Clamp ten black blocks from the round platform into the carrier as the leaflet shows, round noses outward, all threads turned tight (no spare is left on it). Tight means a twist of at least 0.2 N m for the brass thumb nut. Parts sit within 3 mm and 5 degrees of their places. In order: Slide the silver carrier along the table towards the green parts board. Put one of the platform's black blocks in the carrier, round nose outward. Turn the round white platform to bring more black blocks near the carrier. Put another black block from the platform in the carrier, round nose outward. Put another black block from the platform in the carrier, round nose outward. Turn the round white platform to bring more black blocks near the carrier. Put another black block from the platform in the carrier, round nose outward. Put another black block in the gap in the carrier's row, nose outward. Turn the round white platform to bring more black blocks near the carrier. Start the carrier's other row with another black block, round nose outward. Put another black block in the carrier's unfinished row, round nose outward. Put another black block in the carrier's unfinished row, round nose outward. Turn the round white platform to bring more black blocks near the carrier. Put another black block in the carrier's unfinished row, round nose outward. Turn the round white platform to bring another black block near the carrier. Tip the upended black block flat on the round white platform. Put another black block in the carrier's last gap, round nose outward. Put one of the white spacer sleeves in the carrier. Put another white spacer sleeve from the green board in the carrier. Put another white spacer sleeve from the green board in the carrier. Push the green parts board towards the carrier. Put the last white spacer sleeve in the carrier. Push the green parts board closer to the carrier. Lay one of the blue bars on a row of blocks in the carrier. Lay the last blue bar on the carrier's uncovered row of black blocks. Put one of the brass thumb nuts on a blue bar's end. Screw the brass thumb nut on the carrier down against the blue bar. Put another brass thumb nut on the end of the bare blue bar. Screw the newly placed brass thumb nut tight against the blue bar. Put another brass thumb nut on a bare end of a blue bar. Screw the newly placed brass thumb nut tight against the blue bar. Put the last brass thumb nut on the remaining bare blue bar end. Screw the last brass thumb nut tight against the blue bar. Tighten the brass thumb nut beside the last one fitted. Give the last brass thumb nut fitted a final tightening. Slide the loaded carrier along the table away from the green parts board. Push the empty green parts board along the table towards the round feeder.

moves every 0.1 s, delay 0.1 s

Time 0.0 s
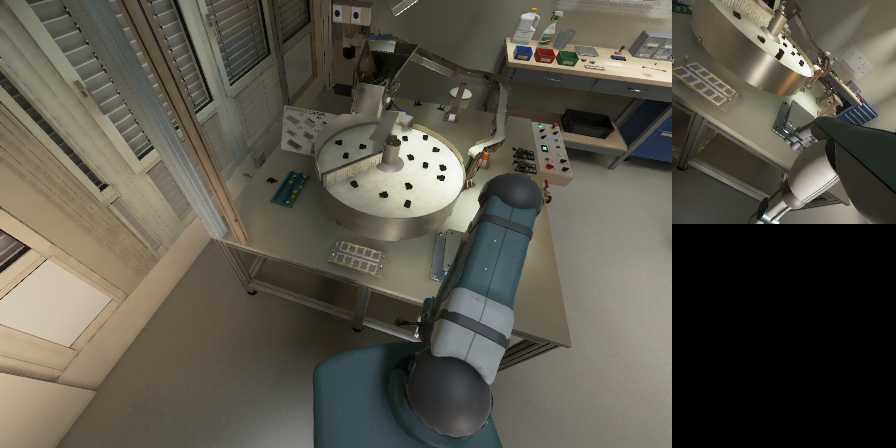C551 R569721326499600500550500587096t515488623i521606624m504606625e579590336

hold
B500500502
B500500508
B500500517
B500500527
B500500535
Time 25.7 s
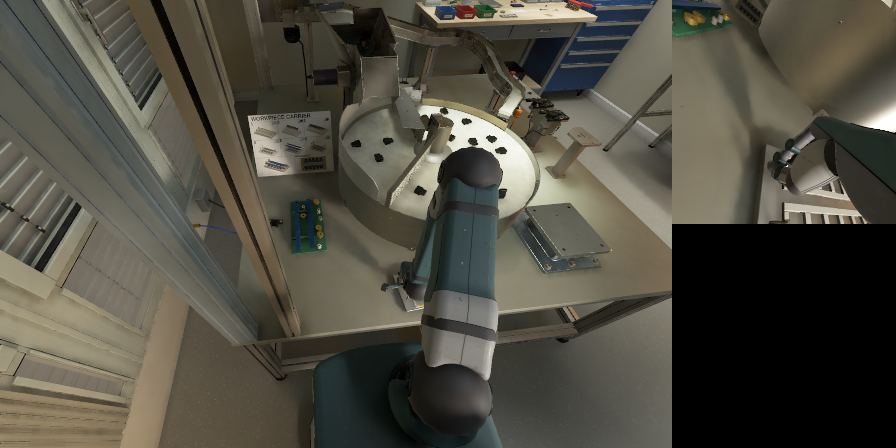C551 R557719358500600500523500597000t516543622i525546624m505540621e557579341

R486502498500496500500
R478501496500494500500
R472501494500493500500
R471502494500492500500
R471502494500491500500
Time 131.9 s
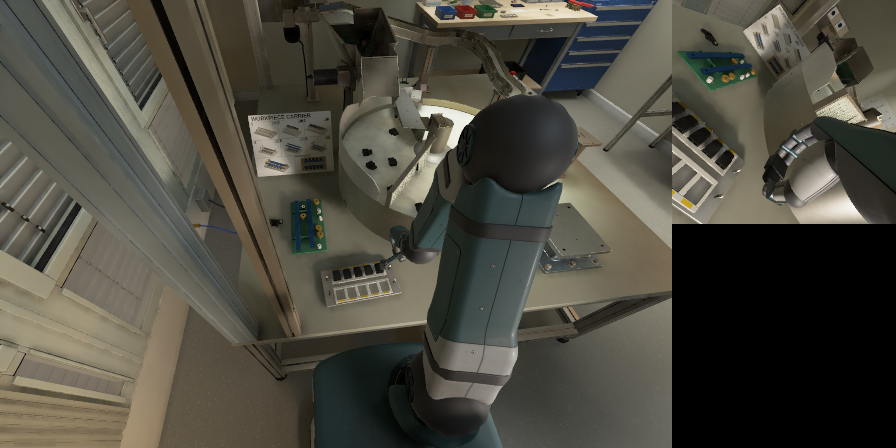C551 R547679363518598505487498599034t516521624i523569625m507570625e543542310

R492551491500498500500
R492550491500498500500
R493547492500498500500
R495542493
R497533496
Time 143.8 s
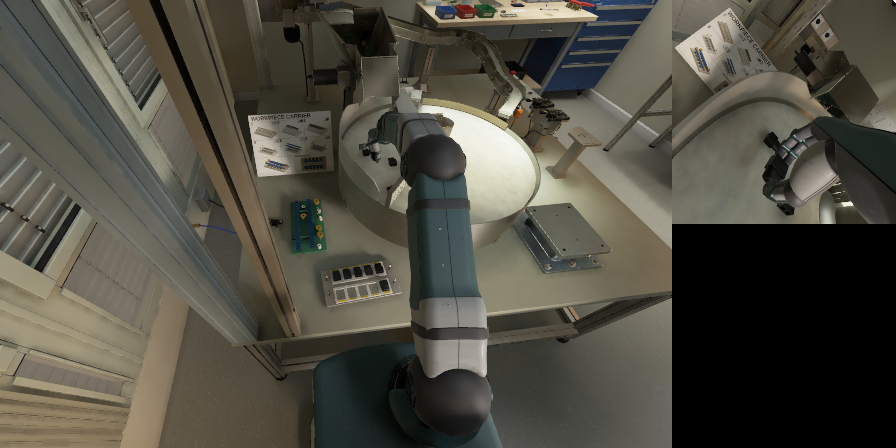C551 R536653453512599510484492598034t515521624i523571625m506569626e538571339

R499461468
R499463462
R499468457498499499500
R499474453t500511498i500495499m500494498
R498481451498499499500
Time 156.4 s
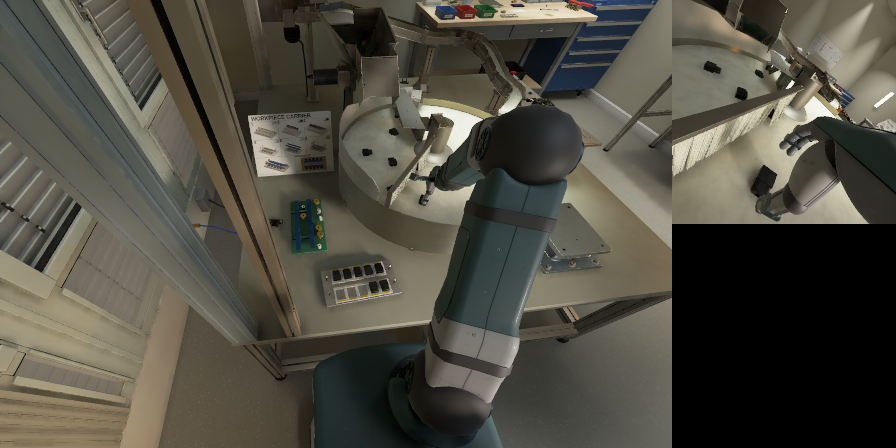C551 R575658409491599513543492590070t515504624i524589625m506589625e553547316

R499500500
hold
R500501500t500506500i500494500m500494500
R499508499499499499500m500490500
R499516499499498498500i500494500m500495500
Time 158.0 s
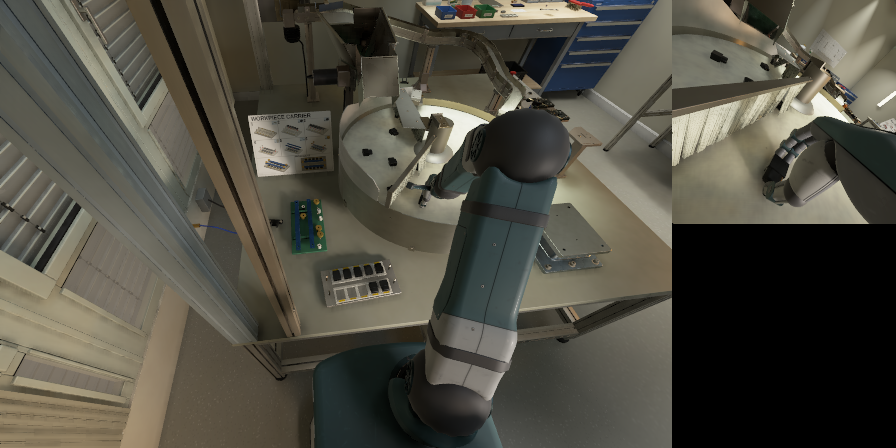C551 R575666409492599512542492590035t515521625i524571626m506570626e554550319

Rt501508498i500498499m500498498
R500499500t501510498i500496499m500496498
R500492500i499496500m500496499
R500485500i499494499m500495499
R500482500t500508499
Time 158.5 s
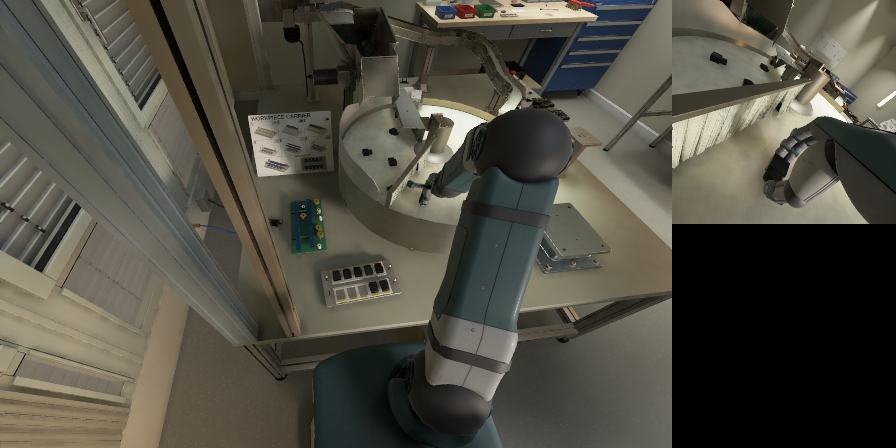C551 R575664409492599512542493590034t515522624i524572625m506571625e554550318

R500484500t500509499
R500490500
hold
hold
hold
R493498491500499500500
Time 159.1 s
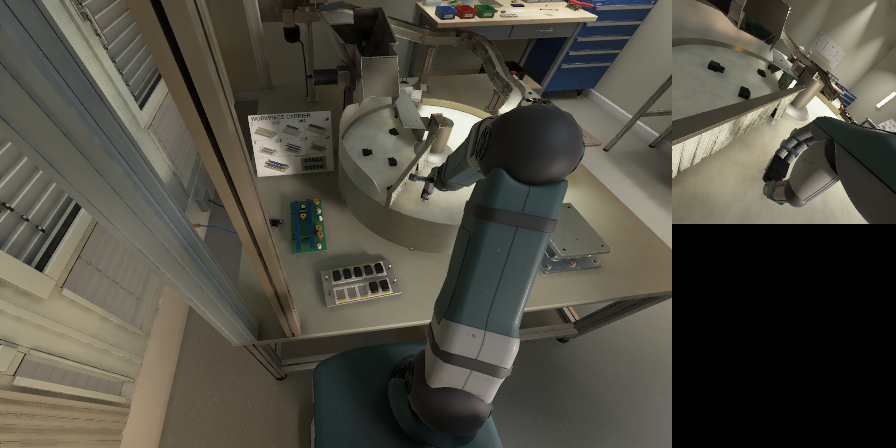C551 R575658409492599512542493590034t515522624i524571625m506571625e553547315

R485496481499498500500
R476493470499497500500
R471493462499496500500
R468494459499495500500
R465496459498494500500
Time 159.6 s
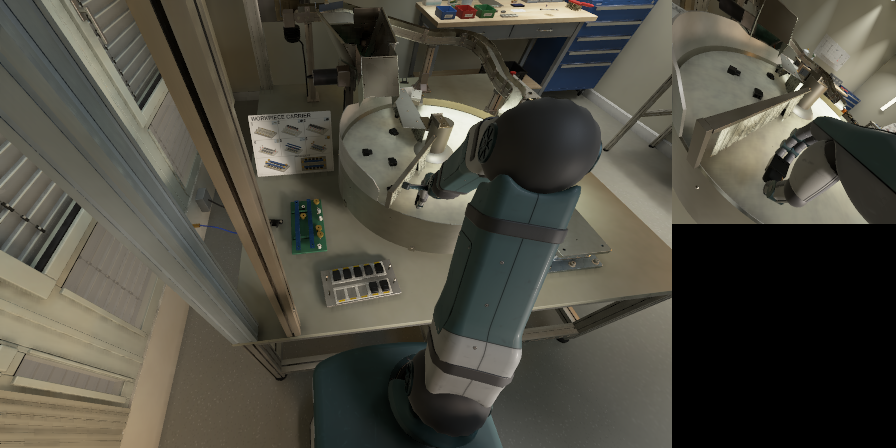C551 R566656397491599511538493592034t515522624i524571625m506571625e549540307

R464501460498494501500
R463506461498493501500
R462513464498492501500
R462519467498491500500
R462526470498491500500
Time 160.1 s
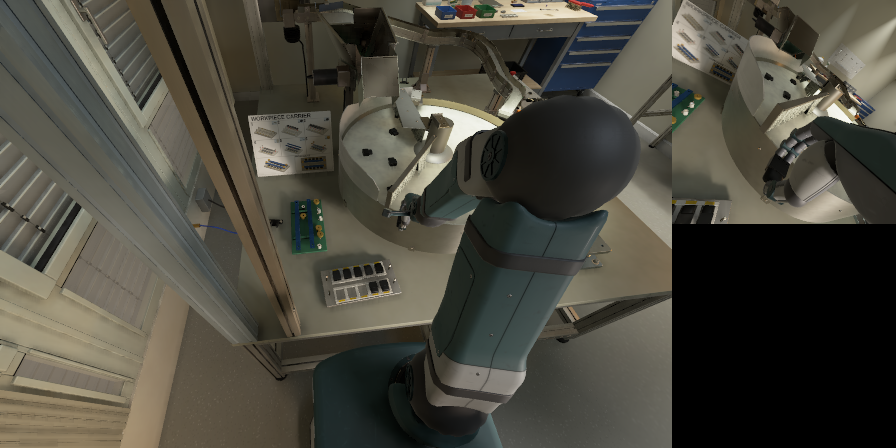C551 R547658377490599508527495596034t515522624i524571625m506571625e542534295

R463531474498491501500
R465536478498491501500
R466539481498491500500
R467541483499490500500
R467541484499490500500
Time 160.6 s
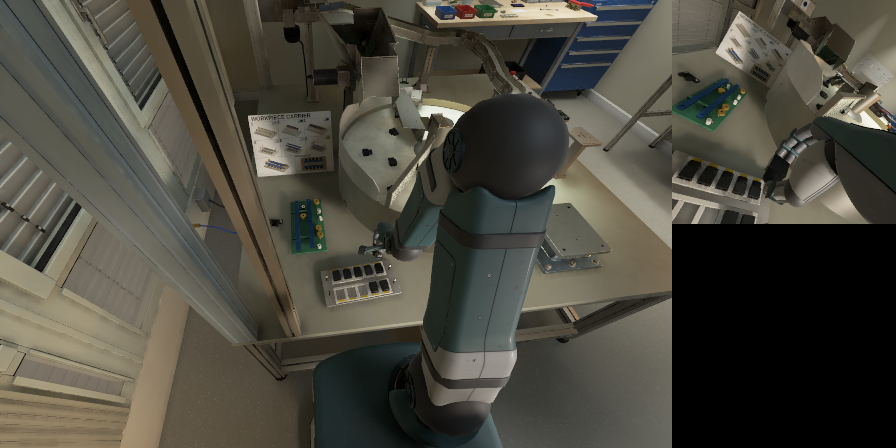C551 R529675363489599503510498599034t515522624i524571625m506571625e537539306

R468542484499491500500
R468542485499491501500
R468542484499490500500
R469542484500490500500
R472541486500491500500
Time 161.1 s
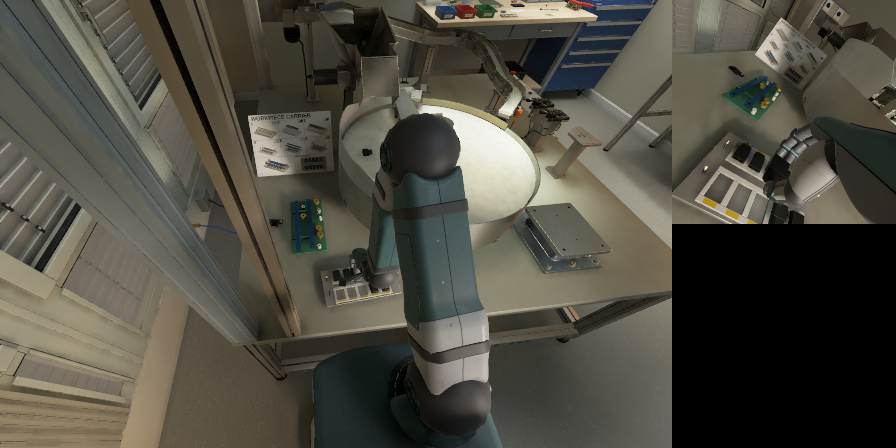C551 R513697355489599499492500600034t515522624i524571625m506571625e525557327

R477539489499493500500
R485531493500496500500
R493524496500498501500
R497513498
hold
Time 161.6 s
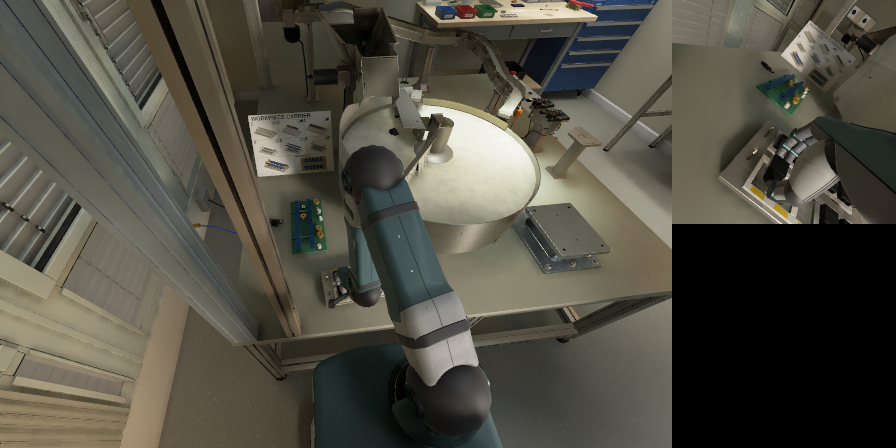C551 R504716350490599497481501598034t515522624i524571625m506571625e514576337

hold
hold
R501501499
R501503499
R501505499
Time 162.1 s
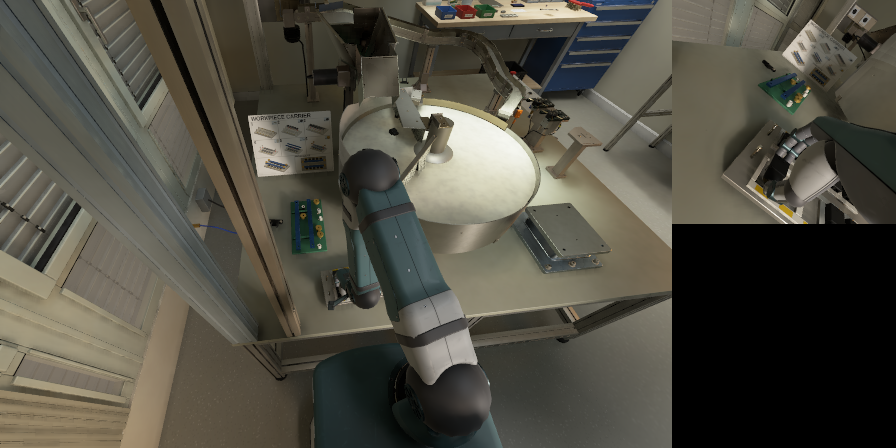C551 R503717350489599497481501598034t515522624i524571625m506571625e513578338

R500505499
R500503500
R499502500
R498501500
R498501500
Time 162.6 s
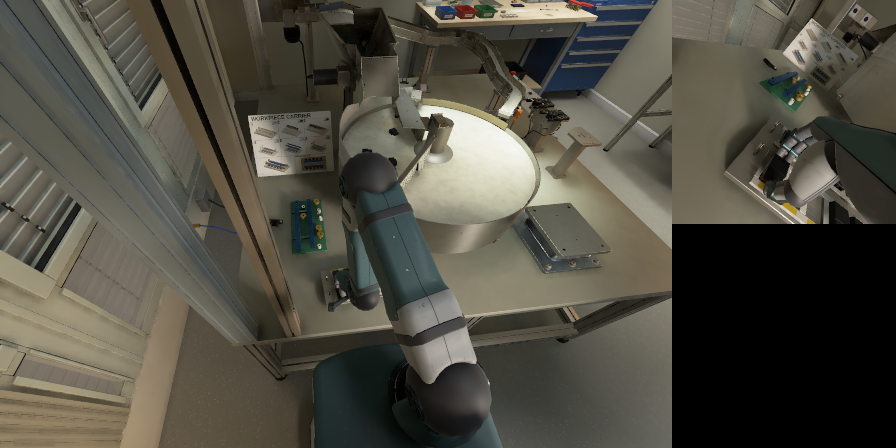C551 R503719349489599497481501598034t515522624i524571625m506571625e513580339

R499501501
R499501501
R500501500
R501501500
hold
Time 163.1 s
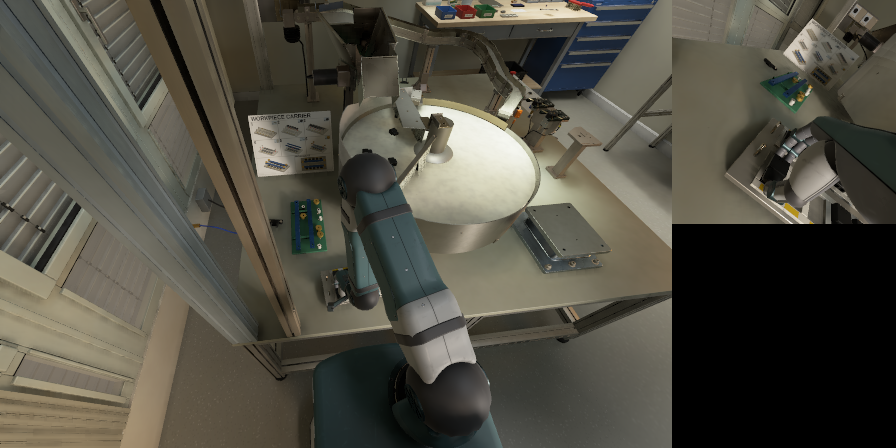C551 R503719350489599497481501598034t515522624i523571625m507571625e512580339

hold
R500501500
hold
hold
Rt500505499i500498500m500498500
R500500500t500501500i500501500m500500501
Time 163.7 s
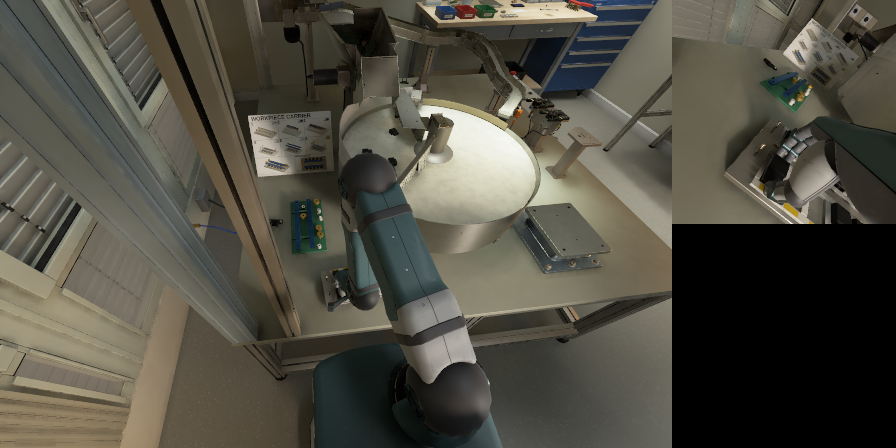C551 R503719350489599497481501598034t515522624i523571625m507570624e513580339

R500499500t500498500i500502500m500502500
R500497500t500496500i500504500m500504500
R501487500t500489500i500511500m500511500
R504476502501501500500t500483499i500516500m500517500
R513467507502504500500t500487500
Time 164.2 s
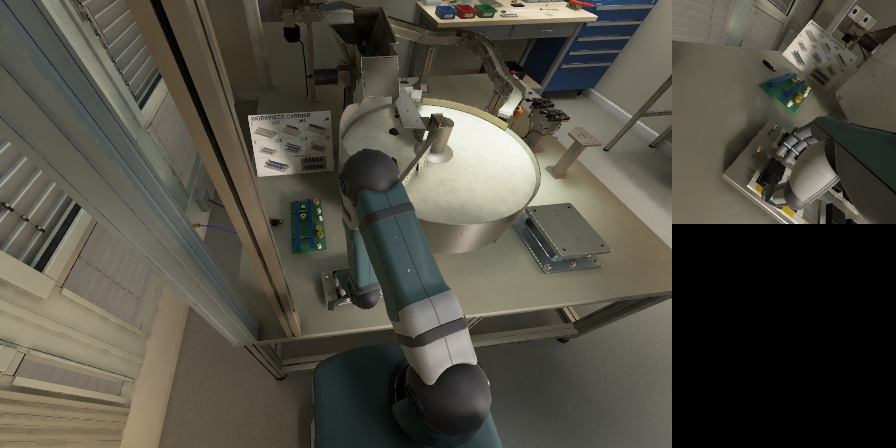C551 R503715350489599497481500598049t515515625i524578625m507578625e513578338

R521462513503507500500m500508500
R528460517503508500500
R531460518504508499500
R532460518504509499500
R533459519504509499500
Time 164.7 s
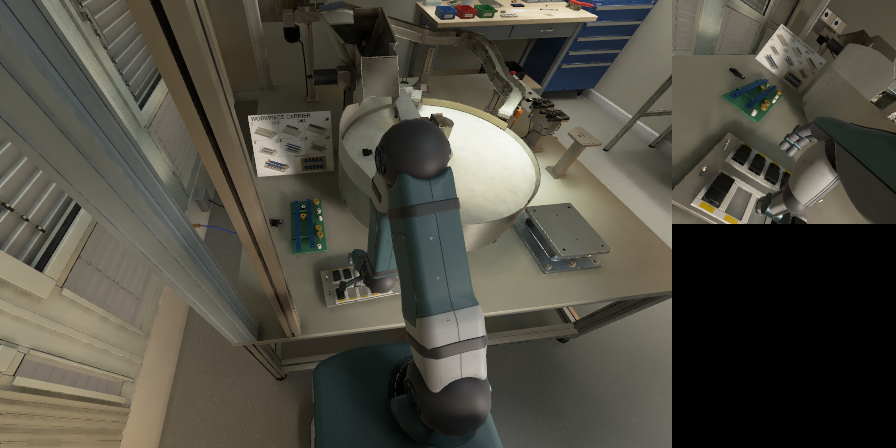C551 R516695358489599505494494600070t515504625i524589625m507589625e525559328

R533459519505508499500
R533460519505508498500
R534460519504508498500
R534460519504507498500
R533459519504507498500
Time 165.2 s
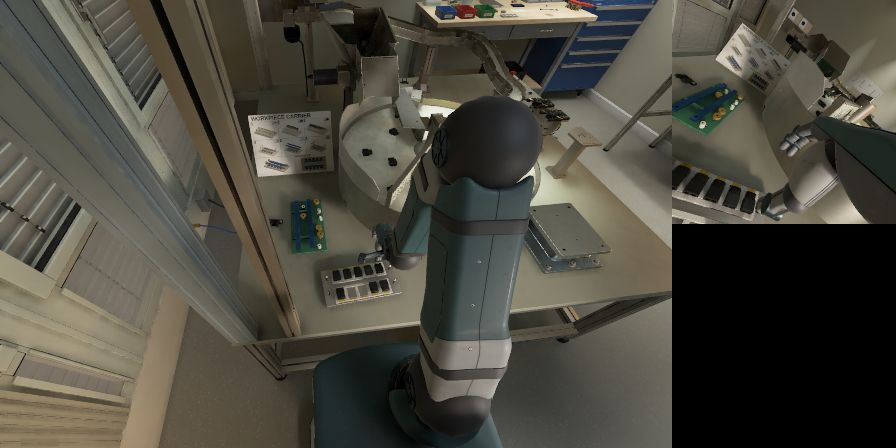C551 R533674368493599514509487599070t515504625i524589625m507589625e537542310

R533460520504507498500
R534462522504506497500
R535466525505506497500
R536474532505506497500
R535484538506505497500
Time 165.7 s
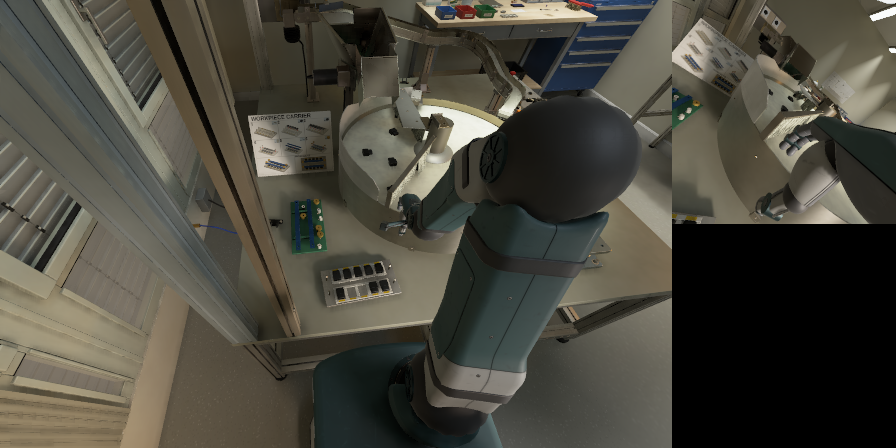C551 R550654380499597522519478596070t515504625i524589625m507589625e542534295

R533497542506503496500
R531505544506502496500
R528510542505502496500
R525513538505502497500
R517518526504501498500
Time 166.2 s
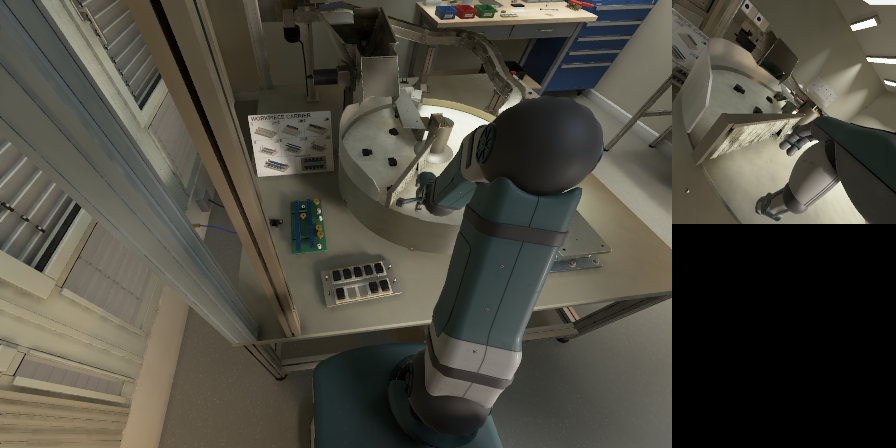C551 R566654402506595531523469592070t515504625i524589625m507589625e548540307

R509523514502500498500
R504524506
R503522501
R508514497501502500500
R516509494500504500500
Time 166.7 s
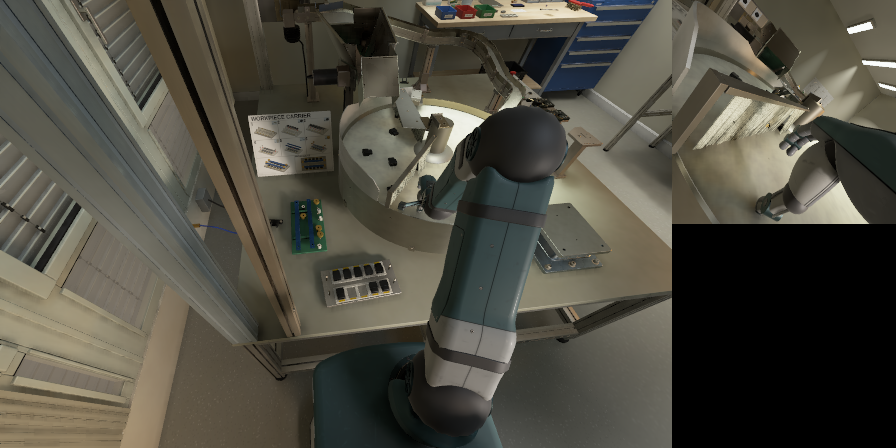C551 R571663408508594533523466591069t516505624i524589625m507589625e552549318

R530509492500506500500
R542508489501508499500
R549508489501509499500t495498500
R552508491501510499500t494498499
R553508494501510499500
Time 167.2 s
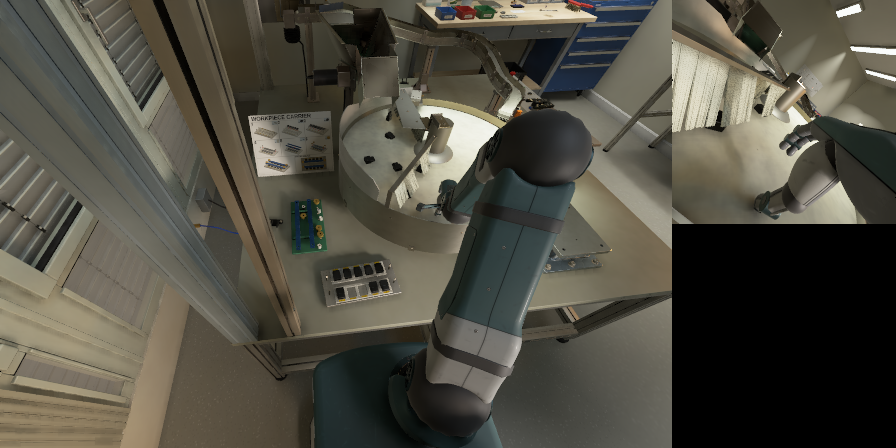C551 R589663403512594531535467588069t517505624i524589625m507589625e558549317

R554508496501509499500t496498500
R554508499501509498500
R553508501502508498500
R553508504501508499500
R553509507501507499500
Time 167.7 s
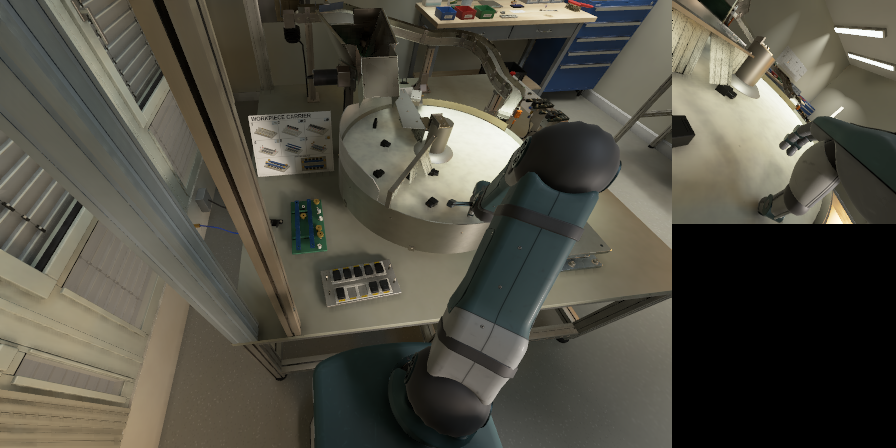C551 R616663402517594529548467581069t512505624i524589625m507589625e568552317

R552508511501507499500t501498500
R551508514501506499500t502497500
R550508517502505499500t503497500
R549508519502504498500t504497501
R547508523501504499500
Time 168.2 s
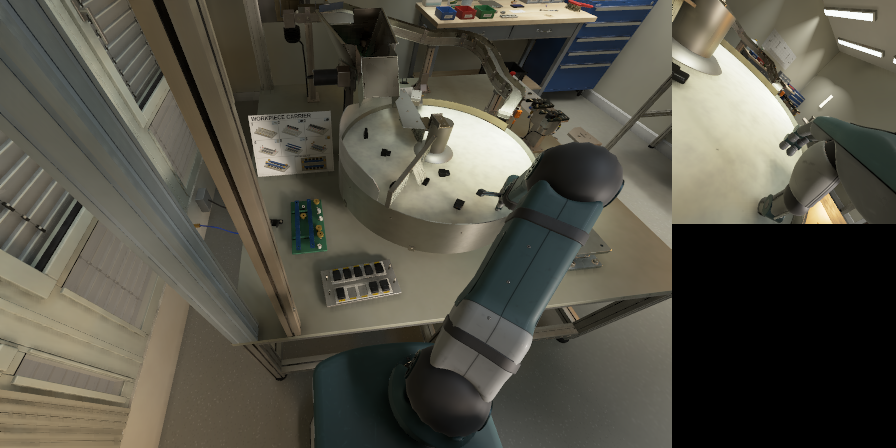C551 R642663409520594526557467575069t513504624i524589625m507589625e579562320

R545509526501503499500t503498501
R543509529502502499500t503498500
R541509532502502499500t504499500
R539509535
R535509535
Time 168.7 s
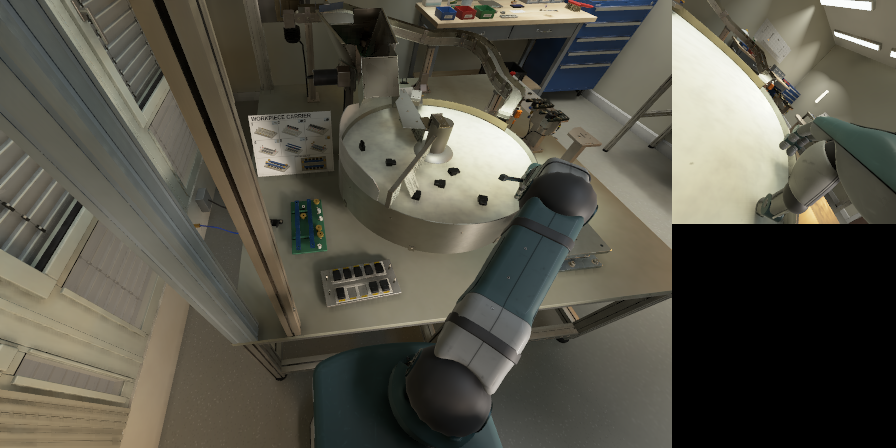C551 R665663423521595525560468573071t514503624i524589625m507589625e589580326

R527509529
R517507522t504499500
R509499512
R503490505
R501480502t502499500
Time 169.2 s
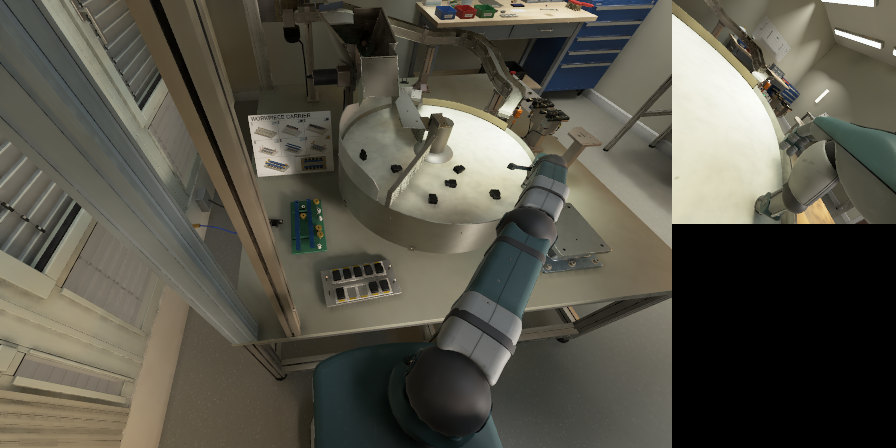C551 R674663434521594525560467573070t517504624i524589625m507589625e593607330

R501476500501500499500t498501500
R502485499
hold
R500500500
hold
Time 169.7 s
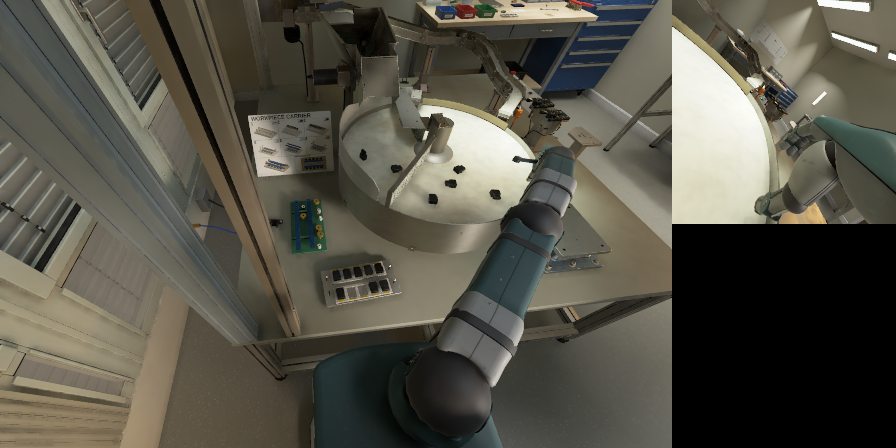C551 R675656434522594526560466572070t516504624i524589625m507589625e593603330

R498500500
R491500496t499500500
R482499490498499501500
R470497484497498502500
R461497480496498503500
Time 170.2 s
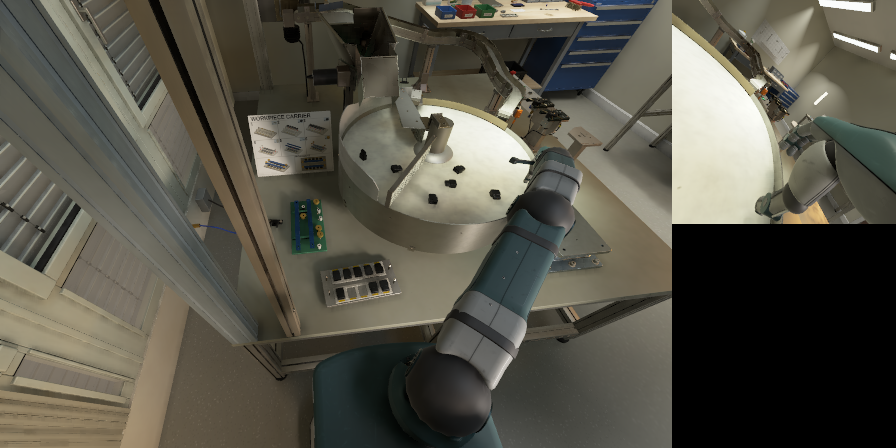C551 R670655431521594525560467573070t515504624i524589625m507589625e591594329

R457497478496497504500
R457497477495497504500
R458498478495497503500
R460498479496497503500
R468498484496498503500
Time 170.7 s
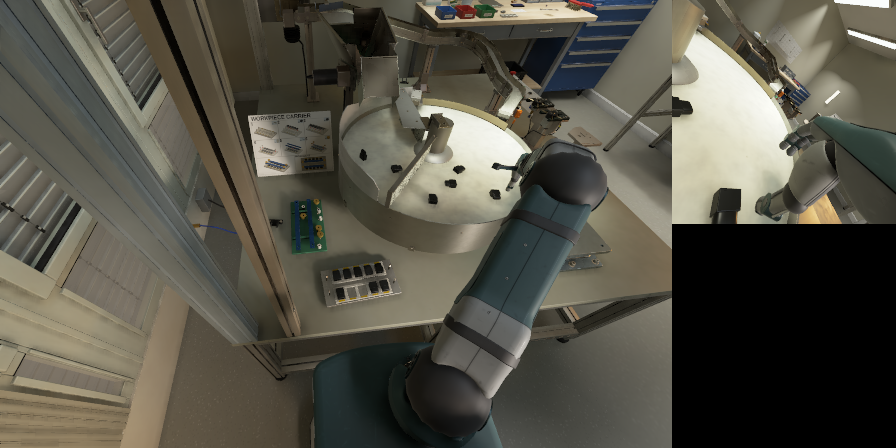C551 R647654419515597520557475578070t515504624i524589625m507589625e582569323

R477499489497498502500
R488500495
R496500499499500501500
hold
hold
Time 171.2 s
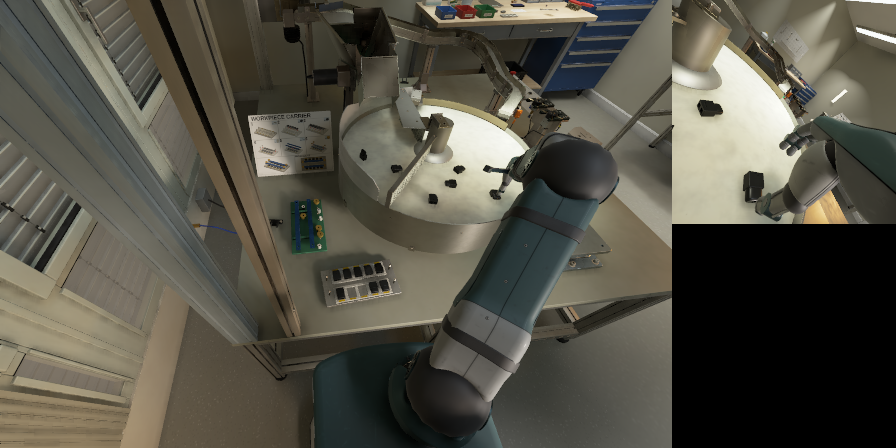C551 R639654415512598518556479580070t515504624i524589625m507589625e577561320

R498505512500499500500
R496510523500497500500
R495514529500497500500
R495515527500497500500
R497517517
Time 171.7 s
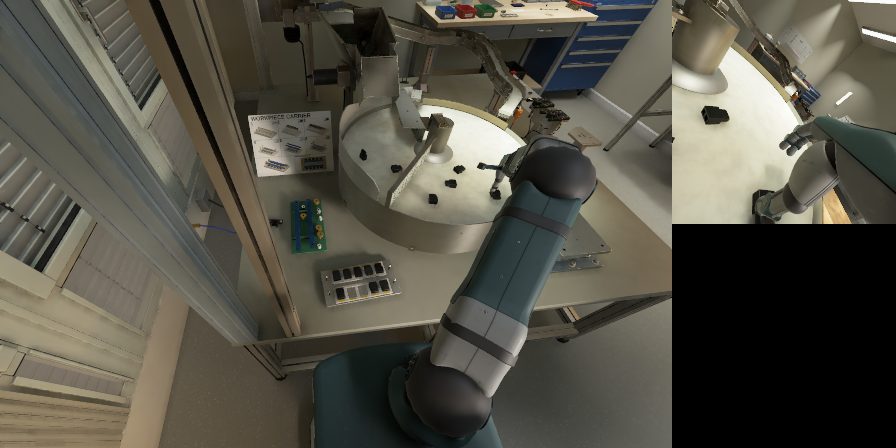C551 R638658424511598517553479582070t515504624i524589625m507589625e578567324

R501518507
R507513503
R512505504500501500500
R516501505500502500500
R516500504
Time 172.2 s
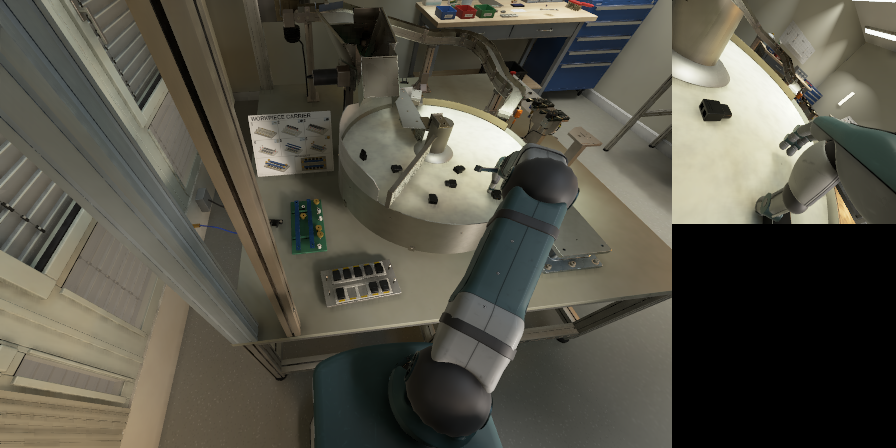C551 R641664429511598517553480582070t515504624i524589625m507589625e580576329

R510497503
R502493502
R498487499500500500500
R497485493498500501500
R496489480495500502500
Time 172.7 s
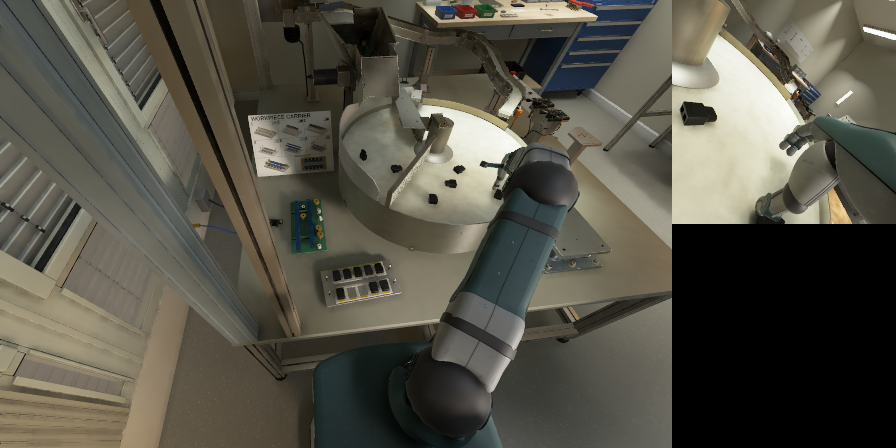C551 R644661429511598517554480582070t515504624i524589625m507589625e581577329

R495495470492499502500
R494499468492499502500
R496500474493499502500
R498500485
R500500495498500501500
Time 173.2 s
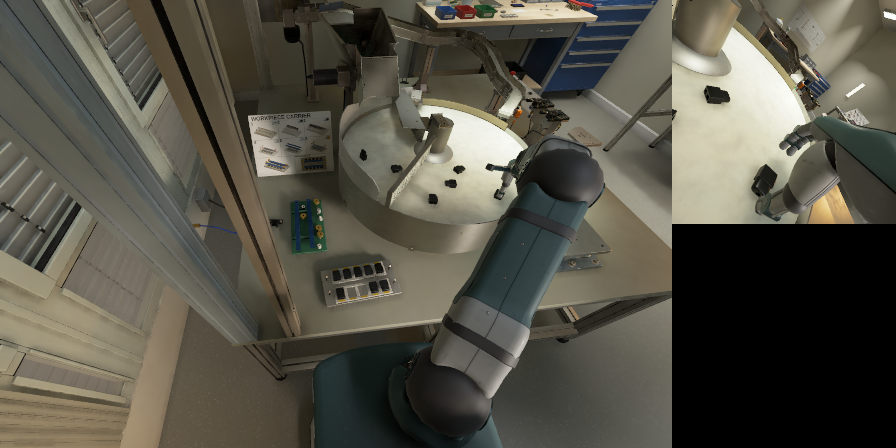C551 R641659415508600505554491584070t515504624i524589625m507589625e580567323

hold
R500500500
R500501500t500506500i500494500m500495500
R501508500500501501500t500510500
R502515500t500505500i500494500m500495500
